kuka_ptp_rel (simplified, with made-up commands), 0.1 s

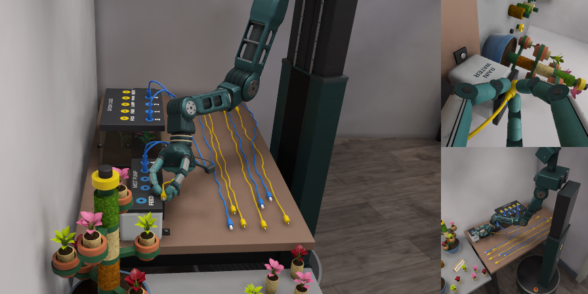R joints -22 16 79 24 -72 -25, 553 311 888, 59 74 -32, 37 10 92, 11, tips 0 -15 152, 10 6 151, -13 8 152. Torso joints 722. Base. Camera 955 1227 1529, -46 -77 -45, -88 47 8

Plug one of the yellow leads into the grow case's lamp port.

PTP_REL {A1 0.28, A2 0.02, A3 -0.31, A4 0.56, A5 0.22, A6 -0.94}
GRIP(0.0)
